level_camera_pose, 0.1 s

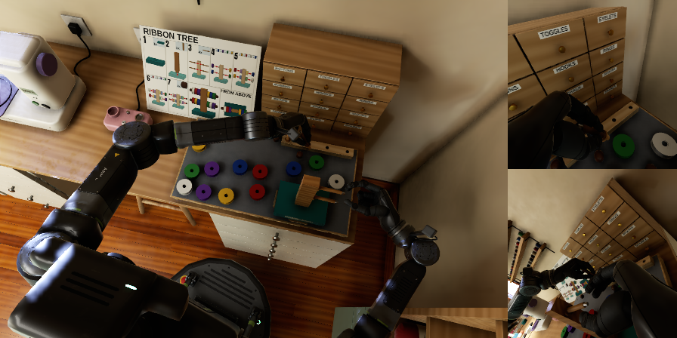R 258 846 279, -97 1 25, 25 7 97, 28, tips 15 25 125, 24 69 126, 7 69 126, -10 40 66, -21 39 59. L 154 902 476, 44 87 -20, -51 6 -86, 0, tips 15 -38 124, 24 -54 126, 6 -51 125, -10 -41 57, -22 -42 52. Base. Camera 1059, 0 92 39, 100 0 0
R565711320403501525525507597028t500500500i500500500m500500500r500500500l500500500 L538725369544587480449506414000t500500500i500500500m500500500r500500500l500500500 B500500500

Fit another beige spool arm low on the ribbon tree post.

R565711320403502525525507597028 L535725364558577475453506412000t501491497i498507498m500503499r500499499l500500499
